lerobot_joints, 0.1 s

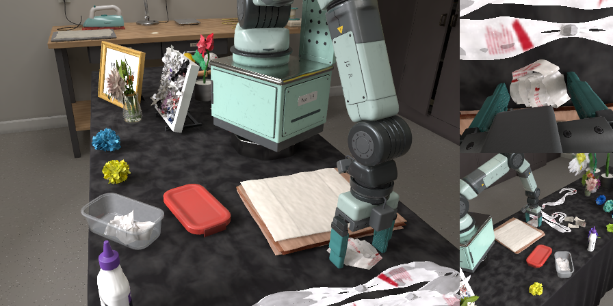R joints -58 64 9 90 -17 27 6, 224 439 12, 0 0 -100, 95 -31 0, 89. Camera 798 709 506, -61 -65 -45, -73 68 0
{"j1.pos": -58.4, "j2.pos": 63.9, "j3.pos": 8.7, "j4.pos": 90.4, "j5.pos": -17.4, "j6.pos": 27.0, "j7.pos": 5.8, "grip.pos": 95}

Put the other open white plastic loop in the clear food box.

{"j1.pos": -58.3, "j2.pos": 64.1, "j3.pos": 8.6, "j4.pos": 90.4, "j5.pos": -17.4, "j6.pos": 26.8, "j7.pos": 5.7, "grip.pos": 52}
